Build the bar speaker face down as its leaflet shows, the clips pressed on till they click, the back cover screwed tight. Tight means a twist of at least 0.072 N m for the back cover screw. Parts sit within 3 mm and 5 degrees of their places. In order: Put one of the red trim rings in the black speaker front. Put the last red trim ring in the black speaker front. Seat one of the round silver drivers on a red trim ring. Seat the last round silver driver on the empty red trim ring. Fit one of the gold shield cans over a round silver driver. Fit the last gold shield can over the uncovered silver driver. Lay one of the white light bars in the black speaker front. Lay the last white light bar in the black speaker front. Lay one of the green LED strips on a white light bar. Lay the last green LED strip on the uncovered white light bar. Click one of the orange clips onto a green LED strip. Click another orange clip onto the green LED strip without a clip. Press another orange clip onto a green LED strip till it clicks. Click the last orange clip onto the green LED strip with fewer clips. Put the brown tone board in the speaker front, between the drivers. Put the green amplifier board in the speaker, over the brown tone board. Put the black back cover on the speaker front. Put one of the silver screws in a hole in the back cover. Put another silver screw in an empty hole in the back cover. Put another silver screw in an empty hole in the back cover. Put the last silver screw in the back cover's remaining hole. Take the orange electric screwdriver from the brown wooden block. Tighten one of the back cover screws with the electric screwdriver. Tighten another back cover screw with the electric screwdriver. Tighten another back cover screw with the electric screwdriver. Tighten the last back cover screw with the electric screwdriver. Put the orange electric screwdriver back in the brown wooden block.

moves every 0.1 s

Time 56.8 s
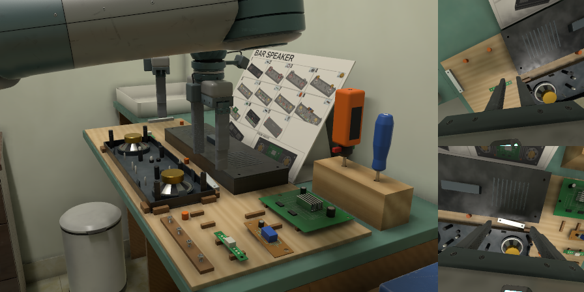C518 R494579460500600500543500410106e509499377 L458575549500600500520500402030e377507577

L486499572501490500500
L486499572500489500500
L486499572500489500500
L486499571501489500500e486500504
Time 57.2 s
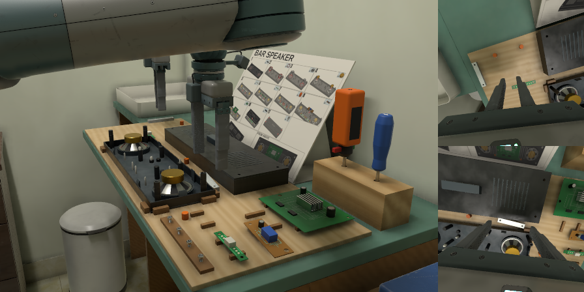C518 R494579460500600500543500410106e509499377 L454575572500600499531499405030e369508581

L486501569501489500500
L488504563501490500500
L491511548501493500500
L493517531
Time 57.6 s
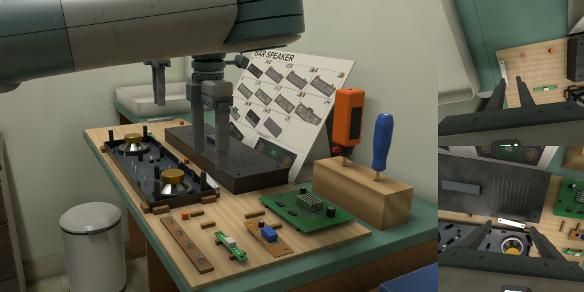C518 R494578460500600500543500410106e509500377 L450577594500600499541499409030e366510582

L496515516
hold
hold
hold
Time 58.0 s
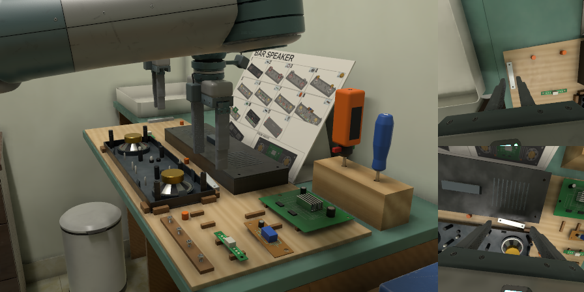C518 R494578460500600500543500410106e509500377 L450580597500600500542500409030e365511582

hold
hold
hold
R501500498
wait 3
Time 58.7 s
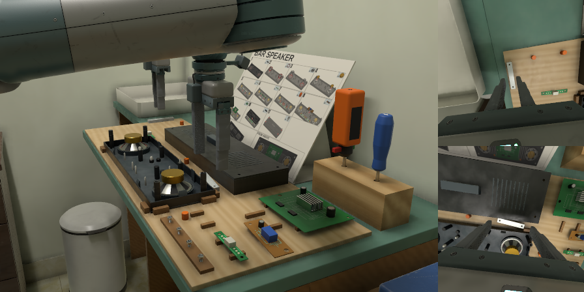C518 R495579459500600500543500410106e509500376 L450580597500600500542500409030e365511582

hold
R500508499
R500517499
R500525499
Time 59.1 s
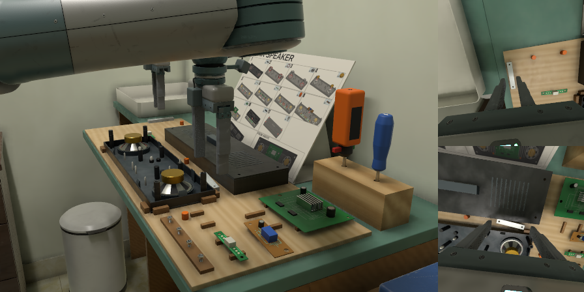C518 R495582459500600499543500410106e509501377 L450580597500600500542500409030e365511582

R500527499e502514504
R499525499e502513502
R499521499e501509504
R499515499e501508502
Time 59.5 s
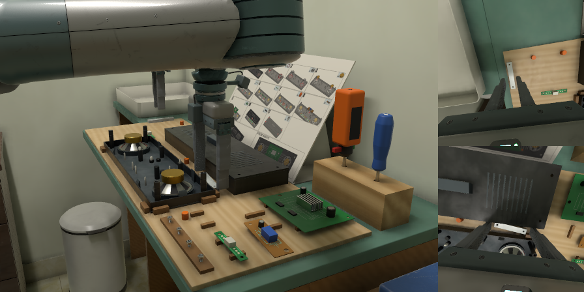C518 R495590459500600500543500410106e510505377 L450580597500600500542500409030e365510582

hold
R500503499
R499501499
hold
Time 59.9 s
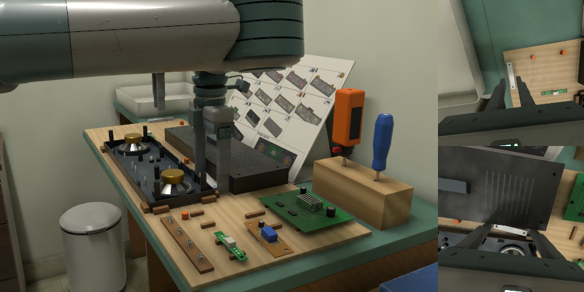C518 R495591459500600500543500410106e510506378 L450580597500600500542500409030e365510582

R499499499
hold
hold
R499499499500500500476
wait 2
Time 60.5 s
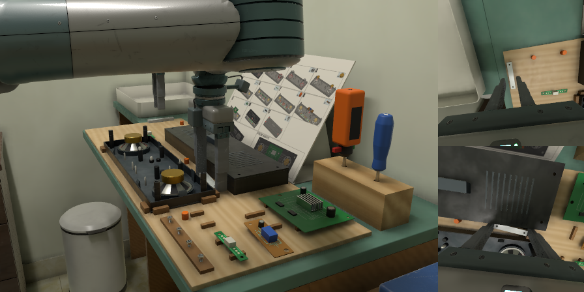C518 R495591459500600500543500410091e510506378 L450580597500600500542500409030e365510582

hold
R500490499
R500474499
R494459500
R483451501500498500500
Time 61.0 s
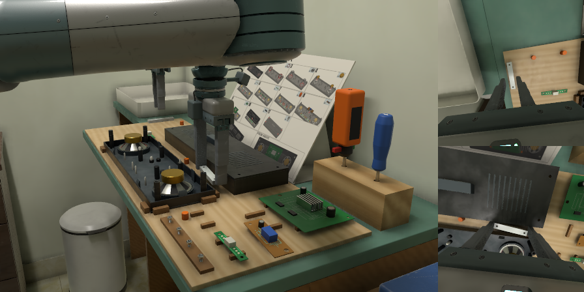C518 R495585459500600500543500410091e510503377 L450580597500600500542500409030e365510582

R466457503500497500500 L499499499
R449471506500495500500
R437485507500494500500e497486530
R430494508500494501500e496489538
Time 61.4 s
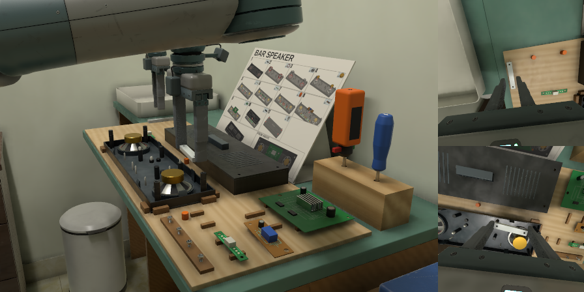C518 R481575461500600500547500411091e509497382 L450580597500600500542500409030e365510582

R430501507500494501500
R435509506500494501500
R448517505500495501500
R466524503
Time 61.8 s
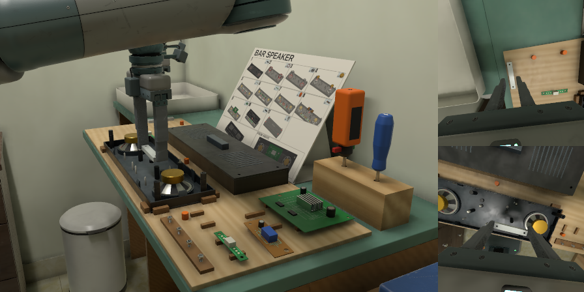C518 R461577464500600500552500415091e508495395 L450580597500600500542500409030e366510582

R482523501
hold
R497507499
hold
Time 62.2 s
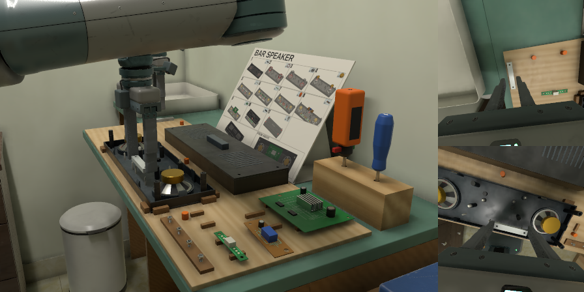C518 R457582465500600500553500415091e507500399 L450580597500600500542500409030e366510582

hold
R499499499
hold
R499502499
R499506499501500500500
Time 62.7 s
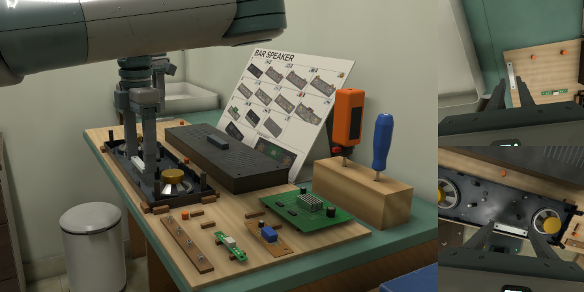C518 R456583465500600500553500415091e507500399 L450580597500600500542500409030e365510582

R499511499
R500513499
R500515499
R500515499
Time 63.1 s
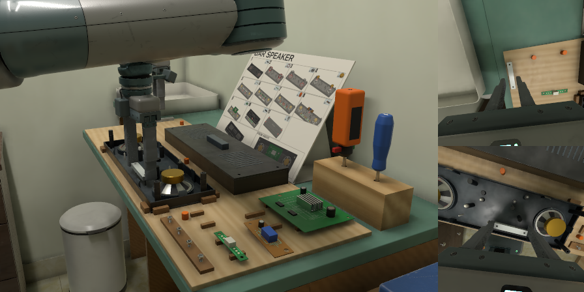C518 R456588465499600500553501415091e508504399 L450580597500600500542500409030e365510582

R500512499
hold
hold
R499501499
